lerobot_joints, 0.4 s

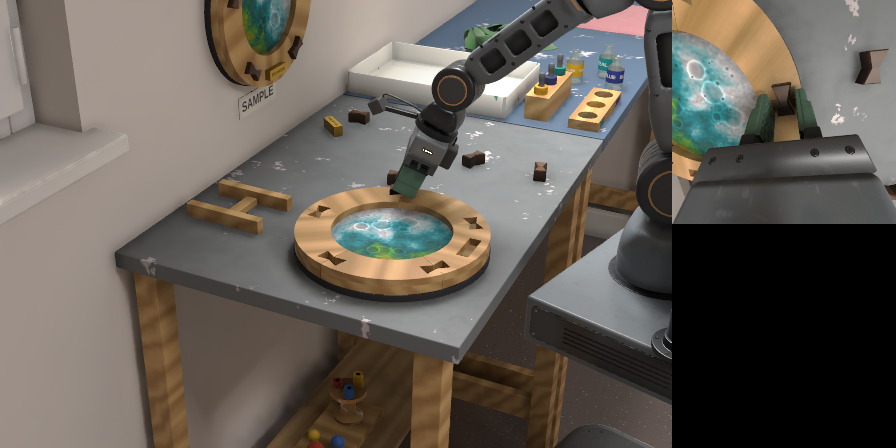R joints -24 5 127 8 25 -15, 431 180 57, 34 22 -92, 54 -84 0, 28. Torso joints 374. Base. Camera -475 1318 749, 60 -64 -47, -73 -68 -1
{"j1.pos": -24.5, "j2.pos": 4.9, "j3.pos": 127.0, "j4.pos": 7.6, "j5.pos": 24.9, "j6.pos": -14.8, "grip.pos": 30, "t1.pos": 373.9, "forward.pos": 0.0, "left.pos": 0.0, "turn_left.pos": 0.0}

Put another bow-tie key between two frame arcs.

{"j1.pos": -24.3, "j2.pos": 3.8, "j3.pos": 126.6, "j4.pos": 7.3, "j5.pos": 26.3, "j6.pos": -14.6, "grip.pos": 34, "t1.pos": 374.0, "forward.pos": -0.1, "left.pos": 0.0, "turn_left.pos": 0.0}
